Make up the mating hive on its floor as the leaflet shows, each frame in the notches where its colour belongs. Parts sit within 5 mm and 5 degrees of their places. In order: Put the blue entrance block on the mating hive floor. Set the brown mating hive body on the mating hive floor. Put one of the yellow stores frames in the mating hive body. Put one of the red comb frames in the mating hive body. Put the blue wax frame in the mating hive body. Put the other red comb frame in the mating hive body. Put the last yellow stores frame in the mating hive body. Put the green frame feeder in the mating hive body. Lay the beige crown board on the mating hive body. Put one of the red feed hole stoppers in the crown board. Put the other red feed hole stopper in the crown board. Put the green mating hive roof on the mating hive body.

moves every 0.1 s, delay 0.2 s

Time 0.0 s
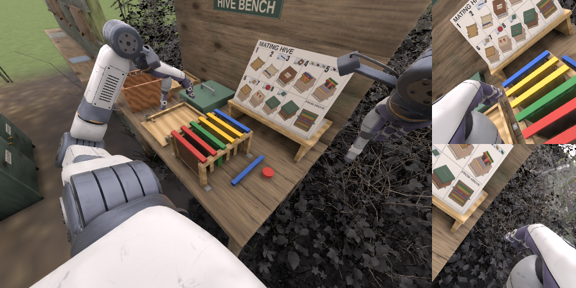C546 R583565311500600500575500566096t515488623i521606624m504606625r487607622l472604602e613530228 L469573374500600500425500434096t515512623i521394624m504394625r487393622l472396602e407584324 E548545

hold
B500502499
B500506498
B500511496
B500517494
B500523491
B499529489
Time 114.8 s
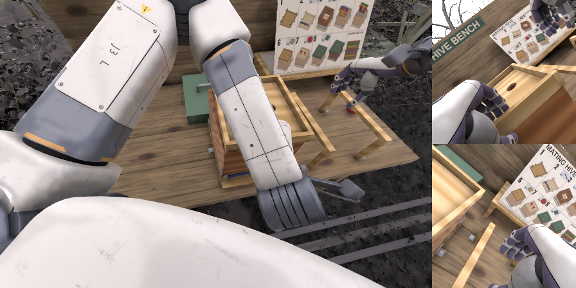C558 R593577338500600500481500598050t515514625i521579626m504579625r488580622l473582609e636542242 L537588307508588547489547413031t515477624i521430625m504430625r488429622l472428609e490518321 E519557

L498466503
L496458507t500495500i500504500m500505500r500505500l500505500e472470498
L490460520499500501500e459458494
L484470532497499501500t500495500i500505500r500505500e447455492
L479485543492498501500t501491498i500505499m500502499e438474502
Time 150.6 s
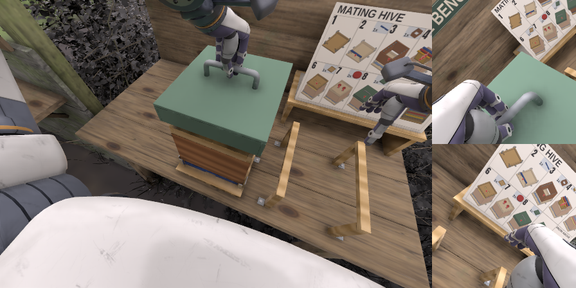C558 R596577313500600500542500591096t515488623i521606624m504606625r488607622l472604602e639539226 L511556336503600504441505419000t515460623i521444626m505447625r487448622l473448609e411509318 E519557

hold
hold
hold
L500501499501500500500
L500504499
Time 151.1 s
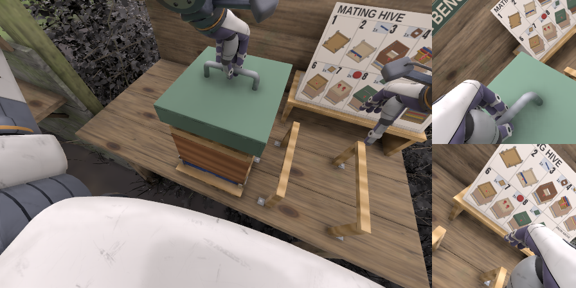C558 R596577313500600500542500591096t515488623i521606624m504606625r488607622l472604602e639539226 L511557336503600504441505419000t515460623i521444626m505447625r487448622l473448609e411509318 E519557

L500506499501500501500
L500507499
L500515499
L500522499t499488496
L500525499
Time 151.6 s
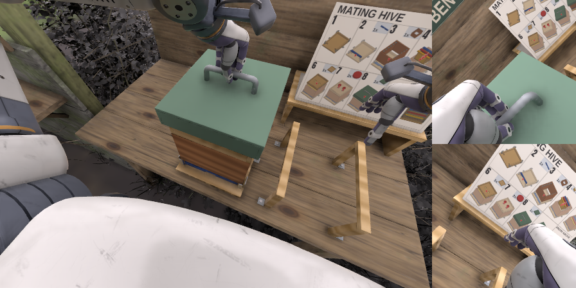C558 R596577313500600500542500591096t515488623i521606624m504606625r488607622l472604602e639539226 L511561336502600505441505419000t515460623i521444626m505447625r487448622l473448609e412510319 E519557

L500524500e501507505
L500520500e501506504
L500516499e501506504
L500513498e501506504
L500512499t499490496i500507497r500501499e501504503
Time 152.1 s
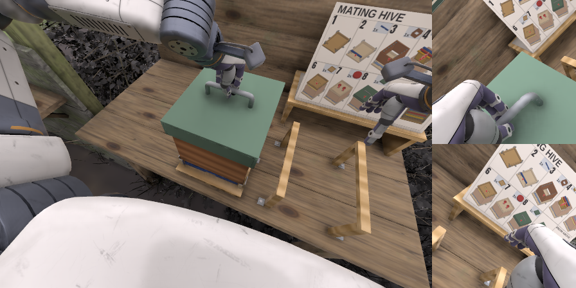C558 R596577313500600500542500591096t515488623i521606624m504606625r488607622l472604602e639539226 L511573336502600505441505419000t515461624i521444625m505447625r487448622l473448609e412515322 E519557

L500508500t500497499i500502499m500501500r500501500e500502502
Lt500501500i500499500m500499500r500499500l500499500
Lt500503500i500497500m500496500r500497500l499498500
Lt500505500i500495500m500494500r500495500l500497500
Lt500517500i500483500m500484500r500480500l500481501
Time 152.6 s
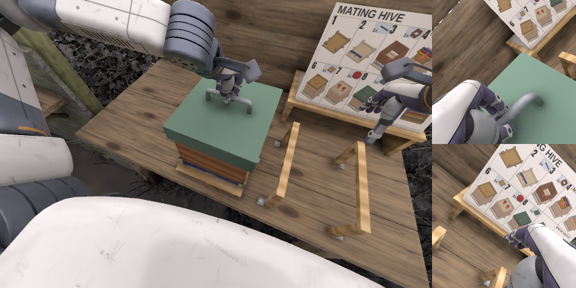C558 R596577313500600500542500591096t515488623i521606624m504606625r488607622l472604602e639539227 L511577336502600505441505419004t515463624i521442626m505445625r487446622l473447609e413516323 E519557

Lt500515500i500485500m500485501r500483500l500482501
Lt500510500i500491500r500488500
Ll500493499
Li500501500m499498500
hold
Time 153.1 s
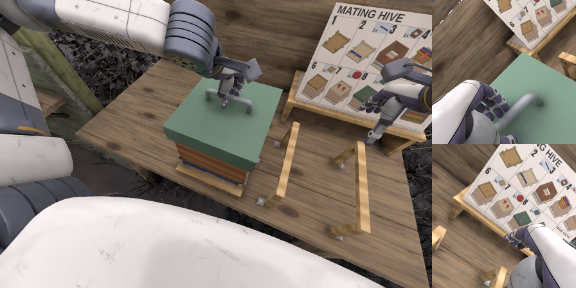C558 R596577313500600500542500591096t515488623i521606624m504606625r488607622l472604602e639539227 L511576336502600505441505419036t515479624i521427626m505429625r487428622l472428610e413516323 E519557

hold
hold
hold
hold
L500501501
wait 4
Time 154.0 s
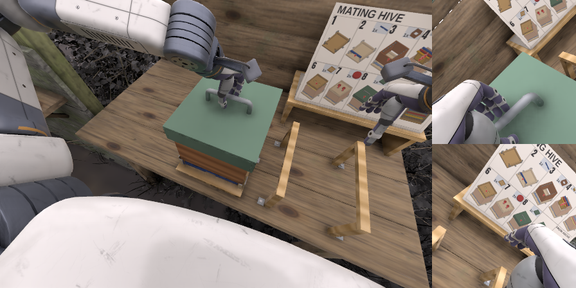C558 R596577313500600500542500591096t515488623i521606624m504606625r488607622l472604602e639539227 L511577336502600505441505419036t515479624i521428625m504427625r487428622l472426609e413516323 E519557

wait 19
L500489500
L498478500t500506500i500494500m500494500r500493500l500494500
L487467501t500518500i500482500m500482500r500482500l501485500
L473464501t500528500i500472500m500475501r501476501l500478497
L457469501t500526499i500474499m500474500r501478500l500480494e455506471
L446478501t500516498r500486499l500487494e449517467
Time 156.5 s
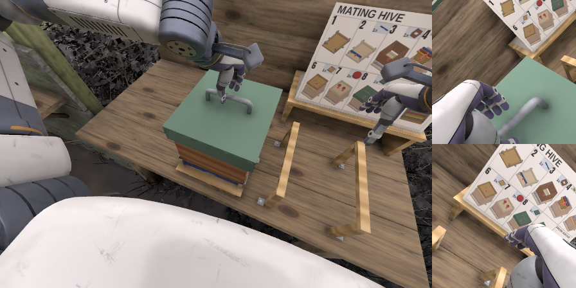C558 R596577313500600500542500591096t515488623i521606624m504606625r488607622l472604602e639539226 L508568336502600505441505419060t515491625i521415626m504415626r487415622l472414609e406514319 E519557

L442486501r500490499l500493496e447526464
L441489502
L442490502500500500500
L445491501
L456493501
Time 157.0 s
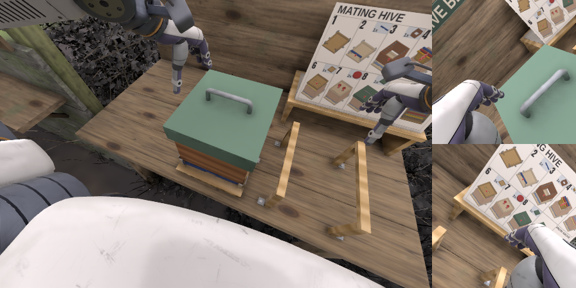C558 R596576313500600500542500591096t515488623i521606624m504606625r488607622l472604602e639539226 L482558337503600505441506419096t515512623i521396625m504394626r488393622l473399604e382528301 E519557

L469495501
L484497501
hold
hold
hold
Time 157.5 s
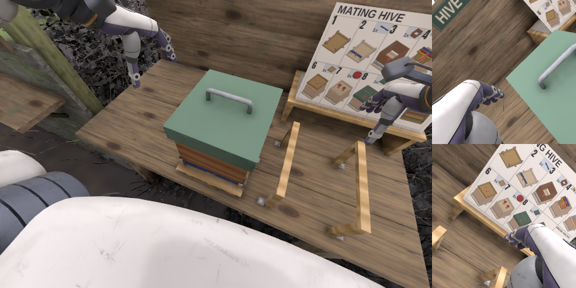C558 R596576313500600500542500591096t515488623i521606624m504606625r488607622l472604602e639539227 L465555337503600505441506419096t515512623i521396625m504394626r488393622l473398604e374537293 E519557

hold
hold
hold
hold
hold
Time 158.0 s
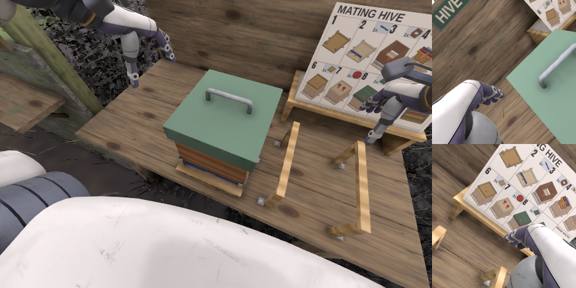C558 R596576313500600500542500591096t515488623i521606624m504606625r488607622l472604602e639539227 L465555338503600505441506419096t515512623i521396625m504394626r488393622l473398604e375537293 E519557

hold
hold
hold
hold
hold
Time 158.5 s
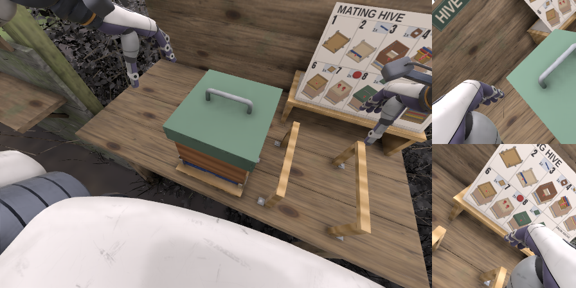C558 R596576313500600500542500591096t515488623i521606624m504606625r488607622l472604602e639539227 L465555338503600505441506419096t515512623i521396625m504394626r488393622l472398603e375537293 E519557

done
